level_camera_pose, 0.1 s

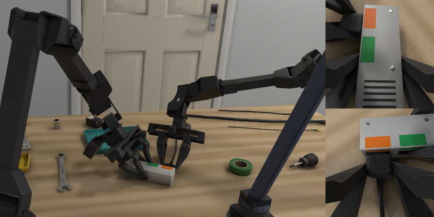R 60 518 889, -14 79 -60, -97 1 25, 30. L 1 520 860, 61 77 -18, -28 0 -96, 42. Camera 535, 3 37 93, 100 -8 0
R515629472486579440403501525030 L500630465561577482472500404042

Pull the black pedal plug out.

R516630478484579441404501527020 L500630464561577481469501405031
